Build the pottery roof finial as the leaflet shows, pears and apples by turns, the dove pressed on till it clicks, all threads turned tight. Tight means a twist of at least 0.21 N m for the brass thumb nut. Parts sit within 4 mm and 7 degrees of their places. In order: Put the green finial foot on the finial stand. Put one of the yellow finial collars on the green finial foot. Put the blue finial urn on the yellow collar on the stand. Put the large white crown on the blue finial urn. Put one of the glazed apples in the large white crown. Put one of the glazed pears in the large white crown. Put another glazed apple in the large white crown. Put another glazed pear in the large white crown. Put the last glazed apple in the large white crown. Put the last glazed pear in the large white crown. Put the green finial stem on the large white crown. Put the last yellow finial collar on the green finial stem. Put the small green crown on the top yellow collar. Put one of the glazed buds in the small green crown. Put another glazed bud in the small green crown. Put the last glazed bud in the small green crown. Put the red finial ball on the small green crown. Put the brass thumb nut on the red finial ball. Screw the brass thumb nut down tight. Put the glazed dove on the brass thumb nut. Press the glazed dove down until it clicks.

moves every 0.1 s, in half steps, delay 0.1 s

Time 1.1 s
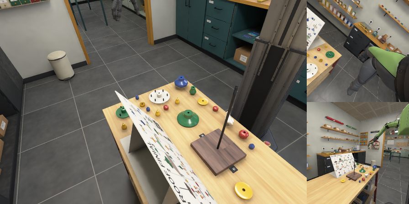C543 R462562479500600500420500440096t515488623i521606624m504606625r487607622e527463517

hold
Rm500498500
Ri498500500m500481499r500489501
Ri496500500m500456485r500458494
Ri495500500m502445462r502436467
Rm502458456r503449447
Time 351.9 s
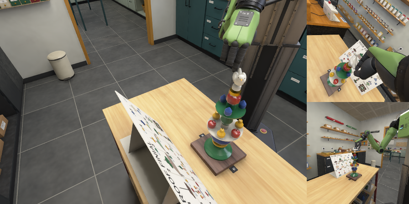C543 R551567356500600500445500416000t515538624i516553625m506544574r490540566e573569429

R528500486502486500500i499504501
R525500480502486500500
R522500473500486500500
R518500467500486500500
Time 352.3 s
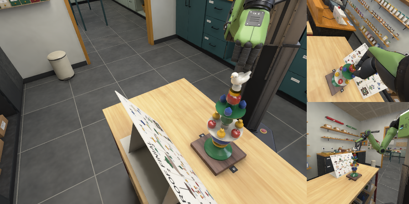C543 R557567354500600500454500411000t515537624i516556625m506544575r490540567e578570427

R509500462500490500500m500500499
R500498460
R493500467
R490500475
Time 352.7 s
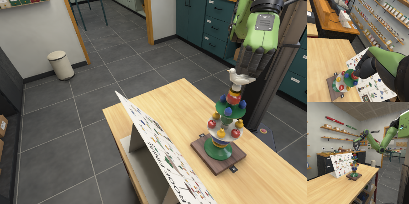C543 R559567346500600500461500408000t515537625i516556625m506544574r490540567e580568421

hold
R498496498
R501482508
R500466512500502500500
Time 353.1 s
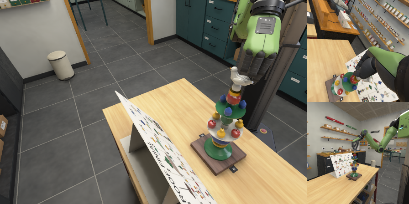C543 R558567343500600500461500408000t515537625i516556625m506544574r490540567e579566419

R492456513500508500500
R479456511500512500500
R465472511500516500500
R459492512500520500500
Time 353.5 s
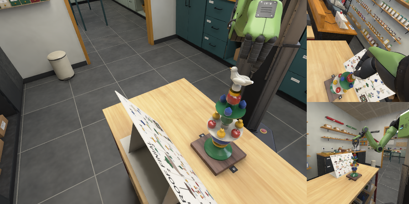C543 R556559346500600500456500410000t515537625i516556625m506544574r490540567e576564416

R459502512500518500500
R465506511500516500500
R481504507
R494502501
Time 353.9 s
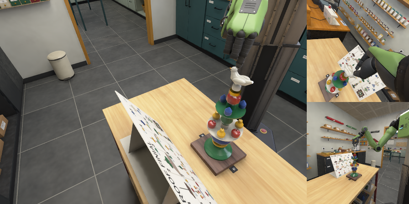C543 R547558348500600500445500417000t515537625i516556625m506544574r490540567e570563418

hold
R500500500500500500500
hold
hold
